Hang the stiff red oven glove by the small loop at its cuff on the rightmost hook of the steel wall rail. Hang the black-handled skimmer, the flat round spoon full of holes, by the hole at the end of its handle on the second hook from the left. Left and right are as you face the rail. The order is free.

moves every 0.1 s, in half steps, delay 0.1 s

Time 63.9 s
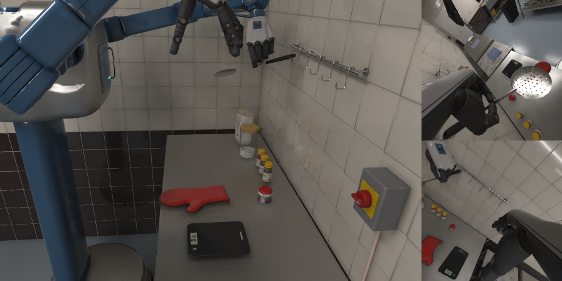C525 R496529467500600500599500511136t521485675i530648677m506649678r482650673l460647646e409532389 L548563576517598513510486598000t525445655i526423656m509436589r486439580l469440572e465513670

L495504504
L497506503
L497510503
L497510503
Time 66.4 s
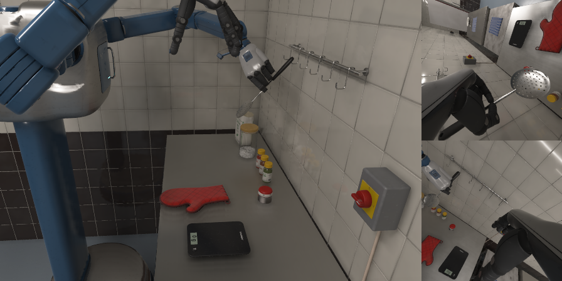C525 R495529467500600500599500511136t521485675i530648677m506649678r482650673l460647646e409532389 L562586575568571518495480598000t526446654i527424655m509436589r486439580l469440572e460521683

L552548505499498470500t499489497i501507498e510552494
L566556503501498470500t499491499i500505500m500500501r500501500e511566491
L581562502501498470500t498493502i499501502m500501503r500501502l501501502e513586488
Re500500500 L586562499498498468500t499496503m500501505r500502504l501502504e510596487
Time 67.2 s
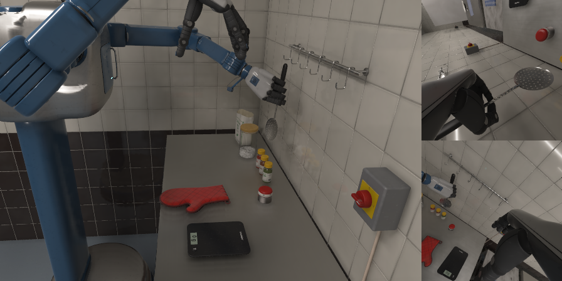C525 R499530466499600500599501511136t521484675i530649677m506649678r482650673l460647646e409532389 L584597574591537519485486598000t525442653i526424656m509437595r486440584l470443576e462549682

Lt500496499i501506497m500500499r500500499l500499499
R501500502 Lm500500498r500500498
R513504499 Lt500501501i500501500m500500496r500499496l500499497
R513504499 L511506500m500499499r500500498l501500499
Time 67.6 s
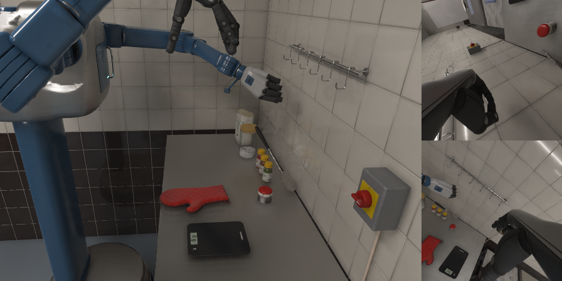C525 R494529467501600500599499511136t521484675i530648677m506649678r482650673l460647646e409532389 L580595575592533519485486598000t525441653i526425656m509437593r486440583l469442575e461550682

R505500502 Lm500500502r500500501l501500501
L493494505m500500504r500501503l501501503
L489492505r500501503
Lm500500502
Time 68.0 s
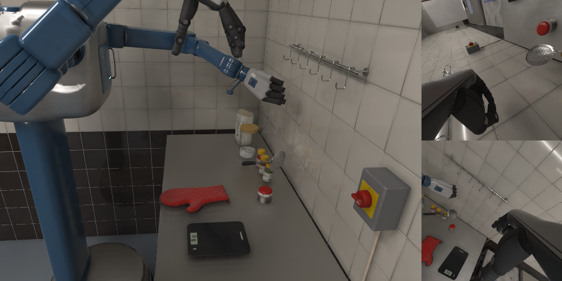C525 R497529466500600500599500511136t521484675i530648677m506649678r482650673l460647646e409532389 L582596574592534519485486598000t525443654i526424657m509437595r486441584l470443576e461550682

R494496502
R499498503 Ll501500501
R501500502 Lm500500501r500500501
L501500502
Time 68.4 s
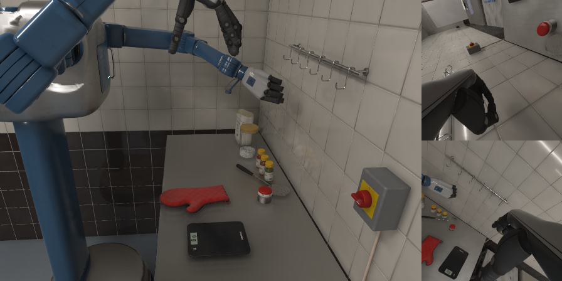C525 R495529467500600500599500511136t521484675i530648677m506649678r482650673l460647646e409532389 L581595574592534519485486598000t525443654i526424657m509438596r486441585l470443577e461550682

hold
hold
hold
Lt500499500
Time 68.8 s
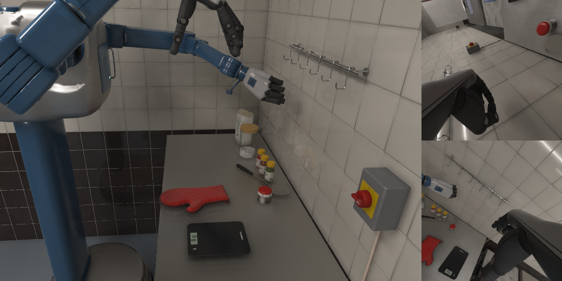C525 R496529467500600500599500511136t521484675i530648677m506649678r482650673l460647646e409532389 L582596574592534519485486598000t525443654i526424657m510438596r486441586l470443578e461550682

hold
hold
hold
R497498503 L490498502500498500500i500501499
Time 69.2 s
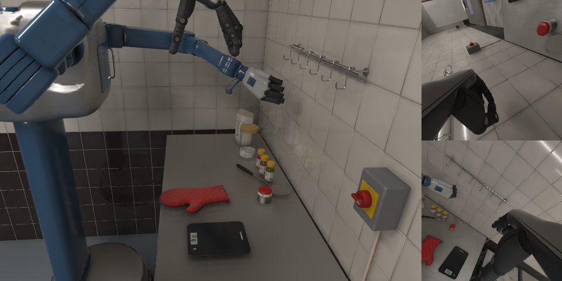C525 R496529466500600500599500511136t521484675i530648677m506649678r482650673l460647646e409532389 L581596574592534519485486598000t525442654i526424657m510438596r486441586l470443578e461550682

L477498503499494503500t499506501i499495500m499500503r500501502l500500502
L461498501498488505500t499517501i498484500m499502505r500500503l501502504
L450498499497484508500t499522501i498481499m500502506r500500503l501502504
L438502497496478510500t500517501i498483500m500501505r500500503l500501504
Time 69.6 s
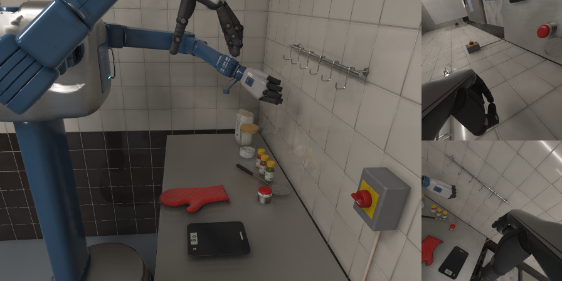C525 R496529467500600500599500511136t521484675i530648677m506649678r482650673l460647646e409532389 L576596574590536524479487597006t524454655i525413657m509439600r486442589l470444581e461552683

L436506498494472511500i499491500r499500503
L442508500494468511500t500503500m500498503r499500503l500500502e512516471
L450512503492468512500r500501502e514514466
L459514506490466513500m500499501e514516466
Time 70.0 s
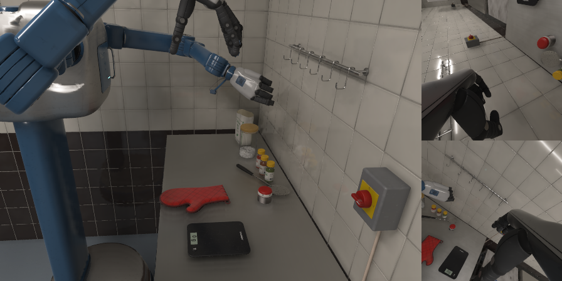C525 R496529467500600500599500511136t521484675i530648677m506649678r482650673l460647646e409532389 L563598575580545539461490592025t524466655i524401657m509438605r485442592l470445584e462555679

L466518507488466513500r500501501
L468518507487466512500
L469518508487464512500
L469516508487464512500
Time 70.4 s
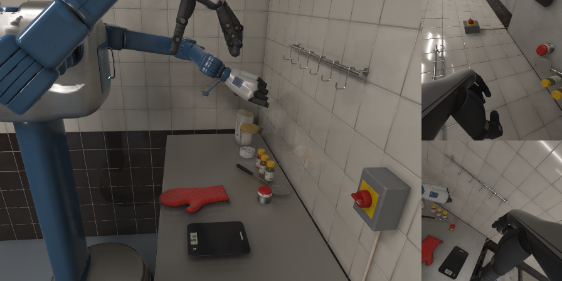C525 R496529467500600500599500511136t521484675i530648677m506649678r482650673l460647646e409532389 L555603576565557551441494581026t524467655i524401657m509438606r486443593l470445584e464561674

L471516509487466510500
L471518509489466509500
L470518512489466511500e509518464
L470518512487466512500e509514464
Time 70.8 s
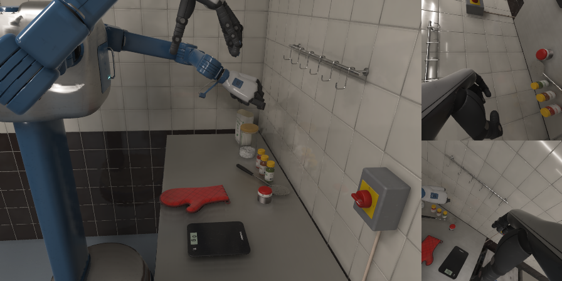C525 R496529467500600500599500511136t521484675i530648677m506649678r482650673l460647646e409532389 L549607579546566559423497564026t524467655i524401657m509438606r486443593l470445584e465566668

L472518511487466512500e506520467
L472518511487466512500
L472520511487466512500
L475520512487466510500
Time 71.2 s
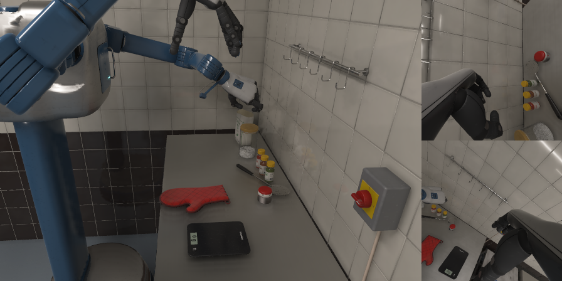C525 R496529467500600500599500511136t521484675i530648677m506649678r482650673l460647646e409532389 L542612581525576560410496544026t524467655i524401657m509438606r486443593l470445584e465571663

L476524516489466509500
L480528519487466505500
L486534519486466502500
L491540521485468500500
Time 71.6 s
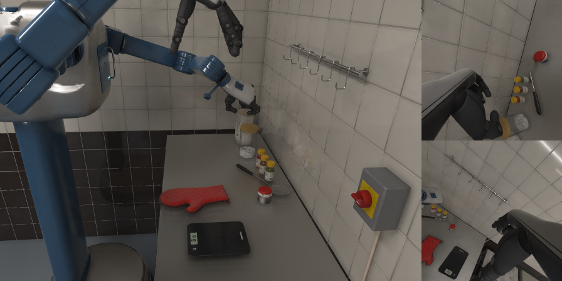C525 R496529466500600500599500511136t521484675i530648677m506649678r482650673l460647646e409532389 L536619583507583555402495520026t524467655i524401657m509438606r486443593l470445584e463578661

L494544522484468498500e489532494
L497544525485466495500
L497546525485466495500
L496546523485468495500
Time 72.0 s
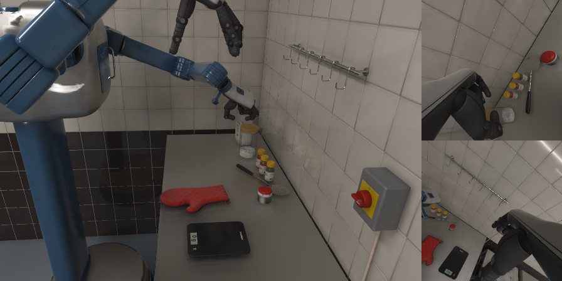C525 R496529467500600500599500511136t521484675i530648677m506649678r482650673l460647646e409532389 L535629587496589545400498496026t524467655i524401657m509438606r486443593l470445584e460586661

L496546523484468493500
L495546524484468493500
L495546524484468493500
L495546526484468493500
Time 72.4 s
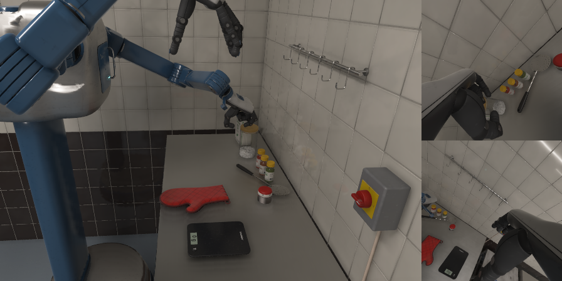C525 R496529467500600500599500511136t521484675i530648677m506649678r482650673l460647646e409532389 L534641592490595530405500468026t524467655i524401657m509438606r486443593l470445584e454596662

L495546526484468493500e481532497
L497548525485468495500
L497548525486468493500
L500554526486468493500
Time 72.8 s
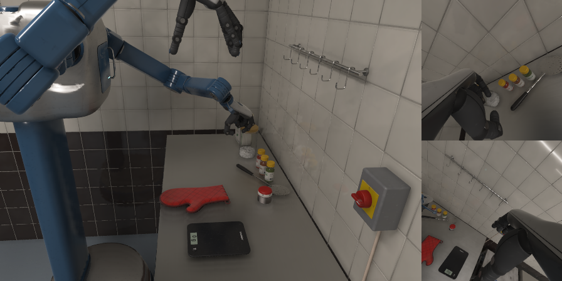C525 R496529467500600500599500511136t521484675i530648677m506649678r482650673l460647646e409532389 L534651595489598517414499449026t524467655i524401657m509438606r486443593l470445584e449604662

L505560528487468490500
L511566528489468489500e478532489
L515572526489468489500e481530486
L518572527491472489500e482528482
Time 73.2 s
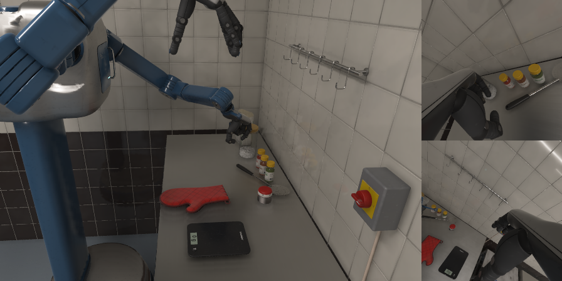C525 R496529467500600500599500511136t521484675i530648677m506649678r482650673l460647646e409532389 L536665600493600505429499429026t524467655i524401657m509438606r486443593l470445584e443611661

L516574524493476488500e483528479
L516568519495482489500
L512564514497488493500
L508550510
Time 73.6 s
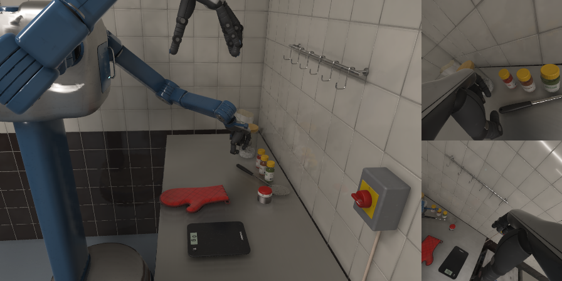C525 R496529467500600500599500511136t521484675i530648677m506649678r482650673l460647646e409532389 L541681605498600500442499418026t524467655i524401657m509438606r486443593l470445584e440617657

L503540507
L502524506
L501514502
L498506501
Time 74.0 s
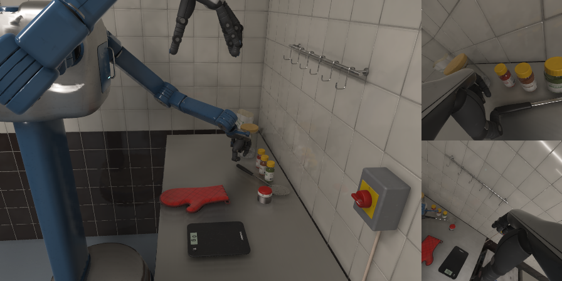C525 R496529467500600500599500511136t521484675i530648677m506649678r482650673l460647646e409532389 L542689606499600500443499418026t524467655i524401657m509438606r486443593l470445584e439618656

hold
hold
hold
hold
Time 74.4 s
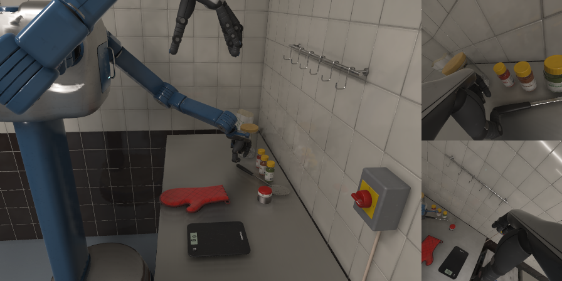C525 R496529467500600500599500511136t521484675i530648677m506649678r482650673l460647646e409532389 L542690606500600500443500418026t524467655i524401657m509438606r486443593l470445584e438618656

hold
L498496501
L500496500
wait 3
L496502500
L495508498
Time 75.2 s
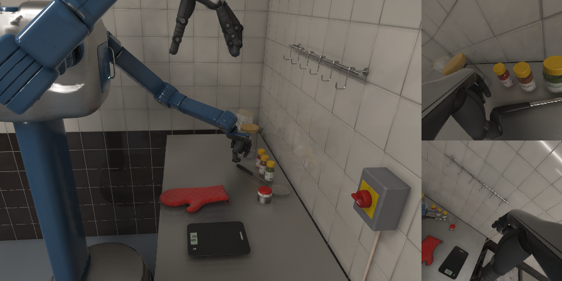C525 R496529467500600500599500511136t521484675i530648677m506649678r482650673l460647646e409532389 L542690606500600500443500418026t524467655i524401657m509438606r486443593l470445584e439618655

L493518494499498498500
L494524491e505502481
L495528493
L497528499502500499500
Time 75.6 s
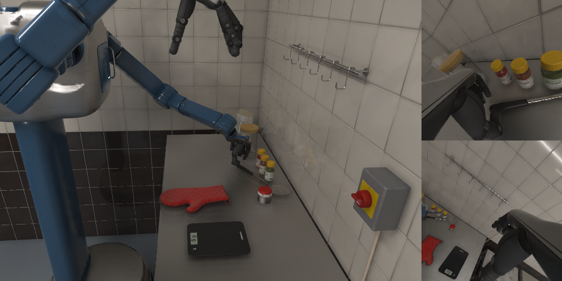C525 R496529467500600500599500511136t521484675i530648677m506649678r482650673l460647646e409532389 L542694604500600500444500417026t524467655i524401657m509438606r486443593l470445584e438620653

L494528500
L493522499
L490512496
L484504492
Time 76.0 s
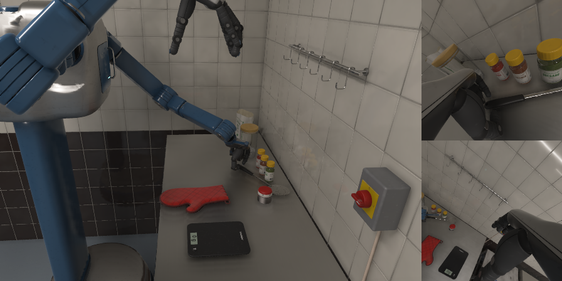C525 R496529467500600500599500511136t521484675i530648677m506649678r482650673l460647646e409532389 L541700603500600501444501417026t524467655i524401657m509438606r486443593l470445584e437621651

L476498484
L469498478
L464498469
L462498466e497506486
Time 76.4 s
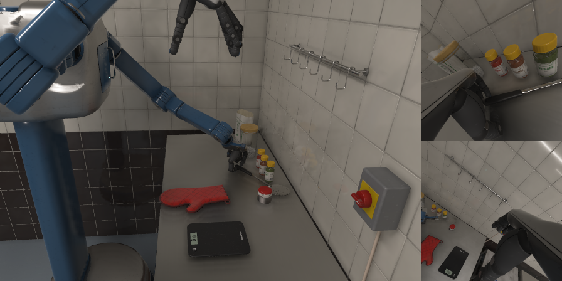C525 R496529467500600500599500511136t521484675i530648677m506649678r482650673l460647646e409532389 L536701599501600500444501417026t524467655i524400657m509438606r486443593l470445584e435624650

L463498463
L463500463
L464500459498496501500
L466500458498490501500
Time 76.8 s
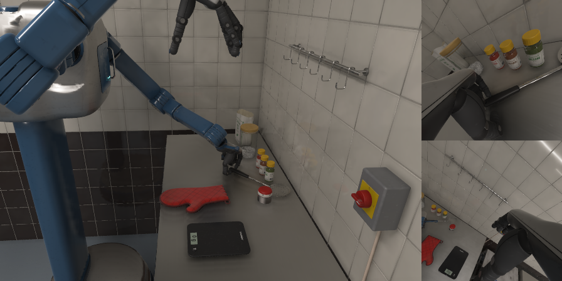C525 R496529467500600500599500511136t521484675i530648677m506649678r482650673l460647646e409532389 L528701590501600500444501417026t524467655i524400657m509438606r486443593l470445584e433626647

L469498456501486502500
L470498458501482502500
L475498460500480500500
L479498465500482500500
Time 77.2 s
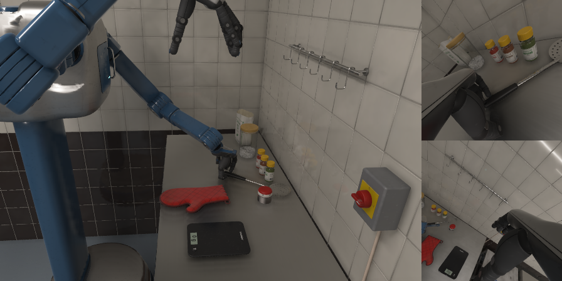C525 R496529466500600500599500511136t521484675i530648677m506649678r482650673l460647646e409532389 L521701580501600500456500410026t524467655i524400657m509438606r486443593l470445584e432629637

L485496474501488502500e509496459
L490498485501492502500e510494472
Le506494483
L498498501
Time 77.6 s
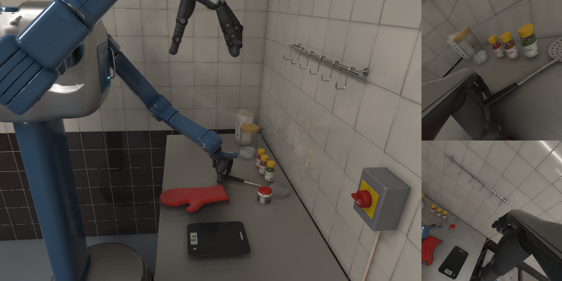C525 R496529466500600500599500511136t521484675i530648677m506649678r482650673l460647646e409532390 L520701575501600500462501407026t524467655i524400657m509438606r486443593l470445584e433629632

hold
hold
Lt500497500i500502500
Lt501493500i501505500
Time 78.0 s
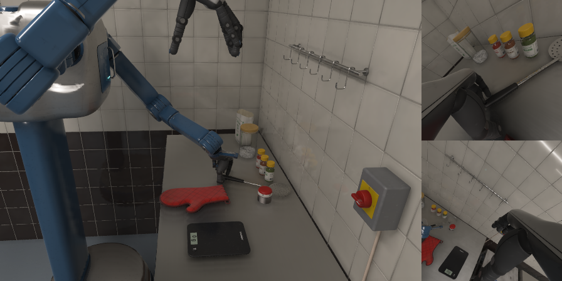C525 R496529467500600500599500511136t521484675i530648677m506649678r482650673l460647646e409532389 L520701575500600500462501407025t524466655i524401657m509438606r486443593l470445584e433629631

L496500502
Li500505500
Li500505500
Lt500499500i501505500
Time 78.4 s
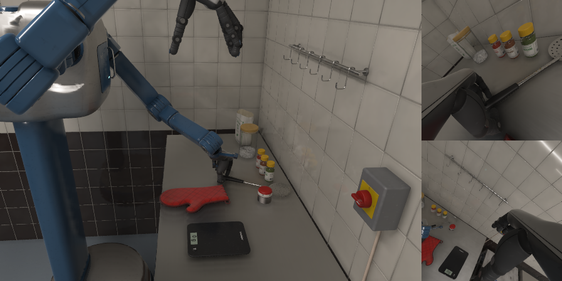C525 R496529467500600500599500511136t521484675i530648677m506649678r482650673l460647646e409532389 L519701575500600500462501407015t525460655i524407657m509438606r486443593l470445584e432629631

Lt500498500i501505500
Lt500497500i501505500
Lt500497500i500505500
Lt500497500i500505500
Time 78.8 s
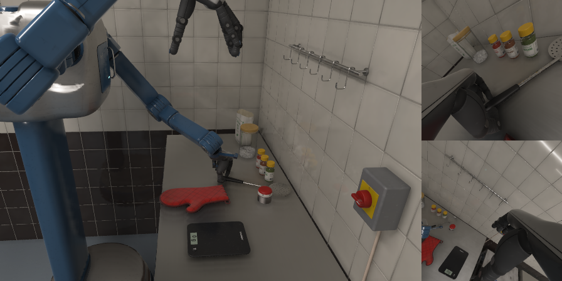C525 R496529467500600500599500511136t521484675i530648677m506649678r482650673l460647646e409532389 L519701575500600500462501407010t525457655i525413657m509438606r486443593l470445584e432629631

Lt500497500i500505500
Lt500501499i500501499
Lt500498498i501503498m500500498r500500499l500499499
L499498503t500495498i501505497m500501495r500500496l501499496
Lt500496499i500504499
Lt500495498i500505498m500500495r500500496l501499496
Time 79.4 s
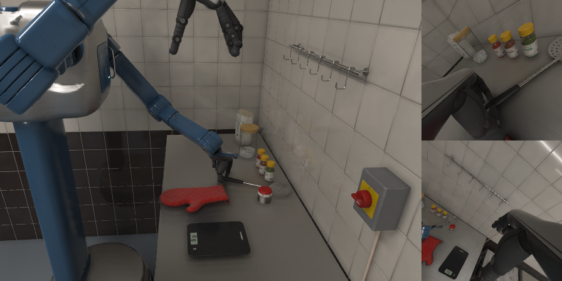C525 R496529467500600500599500511136t521484675i530648677m506649678r482650673l460647646e409532389 L520701575500600500462500407007t524456654i526416656m509439602r486443591l470444582e432629631

Lt501494498i501506498m500500495r500500496l501499497
Lt501493498m500500496r500499496l501499497
Li501507497m500500496r500499496l500499497
Lt501492497m500500496r500499496l500499497
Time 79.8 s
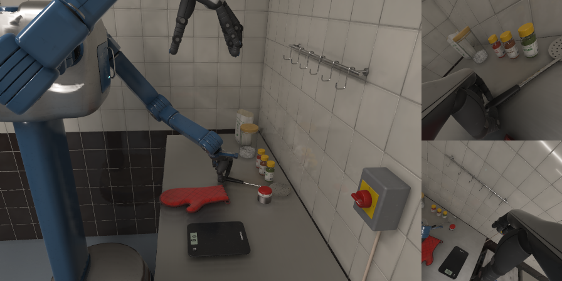C525 R496529467500600500599500511136t521484675i530648677m506649678r482650673l460647646e409532389 L520701575500600500462500407007t524456655i525416657m509439596r486442586l470443578e433629631

Lm500500496r500499496l500499497
L496496502m500499496r500499497l500499497
L496492500500498500500
L496488495498496501500m500498498r499498498l500499498
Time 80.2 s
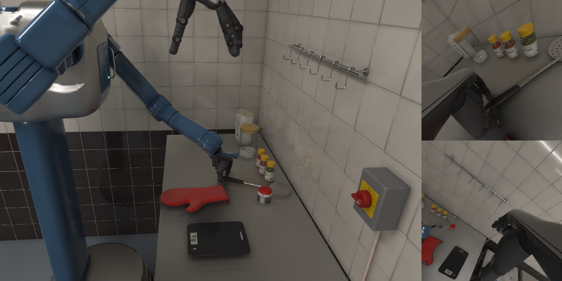C525 R496529467500600500599500511136t521484675i530648677m506649678r482650673l460647646e409532389 L519701575500600500462500407007t524456655i525416657m509438591r486441582l469441574e432629631

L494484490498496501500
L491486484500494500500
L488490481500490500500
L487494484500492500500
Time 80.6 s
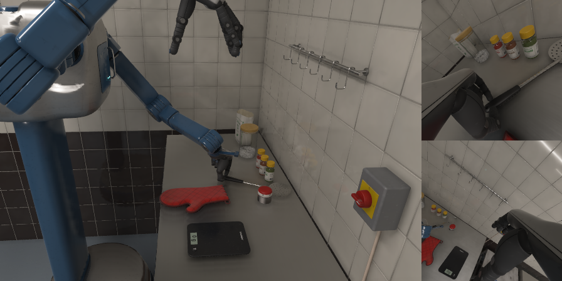C525 R496529467500600500599500511136t521484675i530648677m506649678r482650673l460647646e409532389 L518698572500600500466500406008t525456655i525416657m509436590r485440580l469440572e433629628

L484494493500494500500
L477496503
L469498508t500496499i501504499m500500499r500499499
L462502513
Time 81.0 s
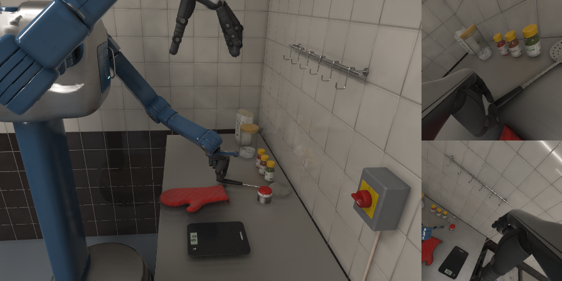C525 R496529466500600500599500511136t521484675i530648677m506649678r482650673l460647646e409532390 L515698571500600500470500405000t525448652i527422654m509436589r485440580l469440572e430631628

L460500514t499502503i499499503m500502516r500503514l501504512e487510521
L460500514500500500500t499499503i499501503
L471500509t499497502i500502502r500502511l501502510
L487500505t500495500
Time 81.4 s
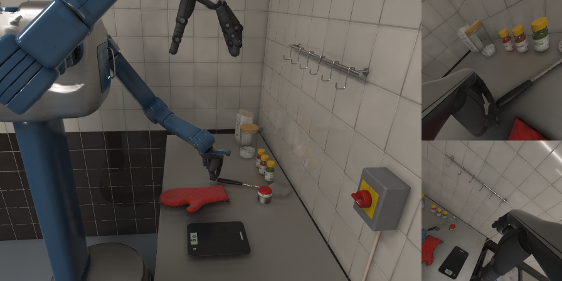C525 R496529467500600500599500511136t521484675i530648677m506649678r482650673l460647646e409532390 L507698574501600500470500405000t524447655i526423657m509439604r486443593l469445583e426633633

Lt500495500i500502500
Lt500499500i500501500
L498494501t500502500i500499500
L501490502t500507500i499493500
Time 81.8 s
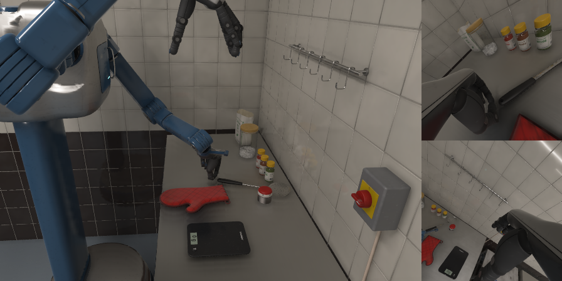C525 R496529466500600500599500511136t521484675i530648677m506649678r482650673l460647646e409532390 L506698574500600500470500405000t524444655i527425657m509439605r486443594l470444585e426633633

L506482500499498498500t500513502i498486499
L514474497500496500500t500512500i498486499
L527470491
L540474488
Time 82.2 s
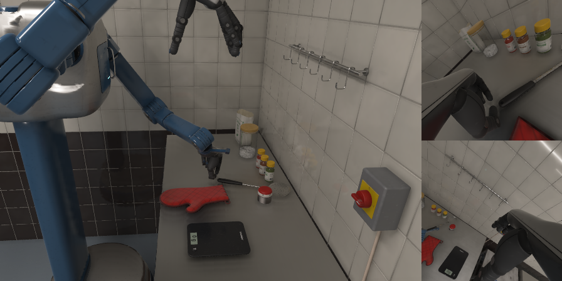C525 R496529467500600500599500511136t521484675i530648677m506649678r482650673l460647646e409532390 L509694573500600500472500404011t524457655i525410656m509438605r486443594l470444585e429631631

L554480484500498500500
L564486478e551458449
L570492476e565442452
L575492476e570428454
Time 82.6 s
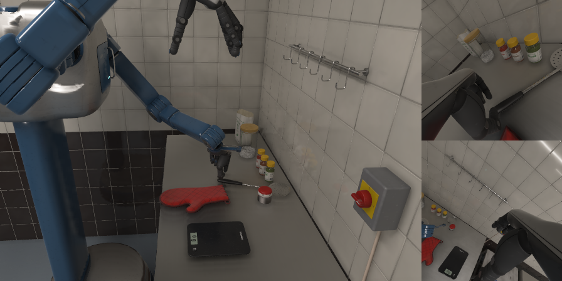C525 R496529466500600500599500511136t521484675i530648677m506649678r482650673l460647646e409532390 L522691568499600500473500404013t524458655i524409656m509438605r486443594l470444585e439623622

L575492476e568422451
L575492478499500498500e564418439
L570492480e555420432
L562490481e543424431
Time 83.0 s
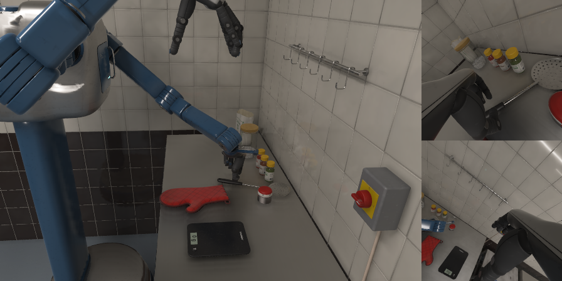C525 R496529467500600500599500511136t521484675i530648677m506649678r482650673l460647646e409532390 L539691563499600501473500404013t524458655i524409656m509438605r486443594l470444585e453606610

L546492486e528438437
L531492492e516456448
L516492498e507474465
L503494503e502488478
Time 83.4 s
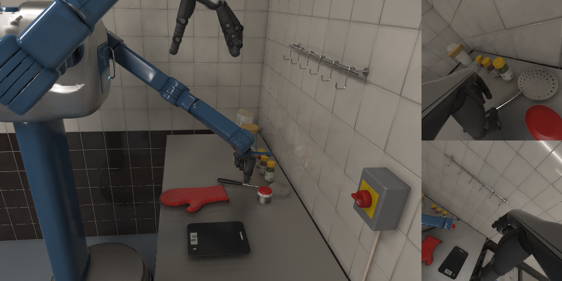C525 R496529466500600500599500511136t521484675i530648677m506649678r482650673l460647646e410532390 L548690560499600500473500404013t524458655i524409656m509438605r486443594l470444585e457597602

hold
hold
hold
hold
